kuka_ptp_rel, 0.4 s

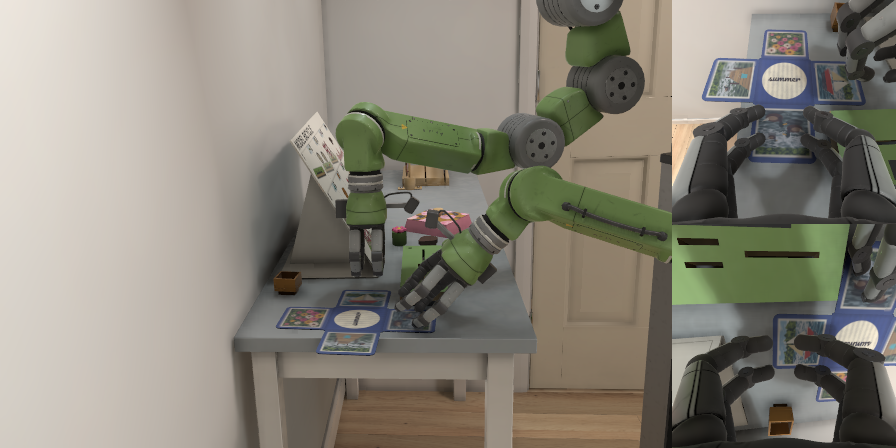R joints 6 -20 65 60 138 130 63, 478 -217 35, 4 9 -100, 42 90 10, 20, tips 18 -18 130, 18 18 131, -18 19 131, -18 -19 131. L joints -41 -11 7 110 149 72 -96, 459 -78 28, 63 -33 -70, -47 -88 -1, 42, tips 18 29 147, 18 -29 147, -18 -30 146, -18 29 146. Torso joints 705. Base. Camera 880 860 457, -29 -92 -27, -95 32 -5

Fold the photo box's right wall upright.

R: PTP_REL {A1 -0.05, A2 -0.04, A3 0.07, A4 0.03, A5 -0.06, A6 0.07, A7 0.00}
R: GRIP(20.3)
L: PTP_REL {A1 0.42, A2 -2.31, A3 0.09, A4 2.06, A5 0.43, A6 -0.30, A7 -0.32}
L: GRIP(41.7)
L: SET_middle({middle_x 0.0, middle_y 1.1, middle_z -0.2})
